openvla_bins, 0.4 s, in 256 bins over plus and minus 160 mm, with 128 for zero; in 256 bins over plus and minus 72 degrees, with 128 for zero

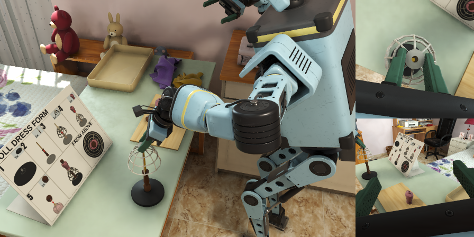R 156 -447 1481, -81 44 -38, -58 -70 41, 110. L -111 83 1109, -51 64 58, 3 -66 75, 27. Base. Camera 1040, -2 -75 -66

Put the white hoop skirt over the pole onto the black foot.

128 128 128 128 128 128 255 128 131 131 128 128 128 42 128 128 128
